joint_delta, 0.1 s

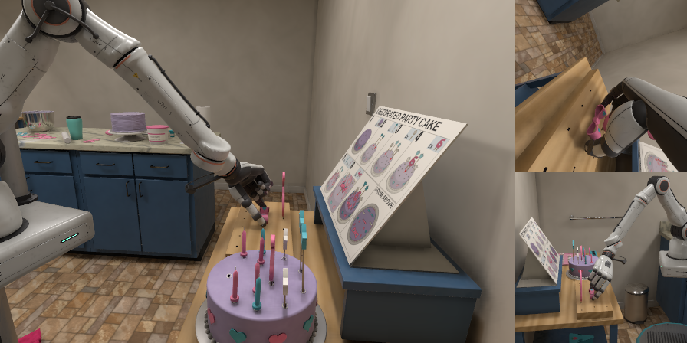R joints -36 32 109 -71 -30 13, 559 467 921, 54 18 -82, -28 96 2, 61, tips 21 9 177, 22 121 178, 9 61 105, -14 58 94, -30 56 85. Torso joints 571. Camera 827 -350 1306, -32 91 -28, 94 33 2

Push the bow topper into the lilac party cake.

R500499500500500500494t500504500i500495500m500500499r500500499l500500500
